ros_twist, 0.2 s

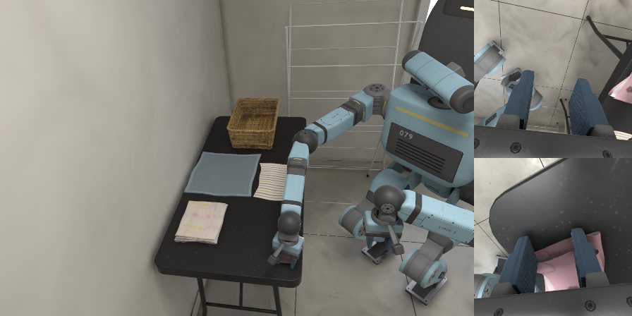R 795 -42 762, 10 3 -99, 49 -87 2, 40. L 635 182 953, 0 1 -100, 71 -71 -1, 40. Camera 1287 515 1783, -41 -69 -60, -82 57 -9

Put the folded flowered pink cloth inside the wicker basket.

right_twist: {linear: {x: 0.011, y: 0.010, z: 0.066}, angular: {x: 0.00, y: 0.00, z: 0.13}}
right_gripper: {position: 0.048}
left_twist: {linear: {x: 0.000, y: 0.000, z: 0.000}, angular: {x: 0.00, y: 0.00, z: 0.00}}
left_gripper: {position: 0.040}
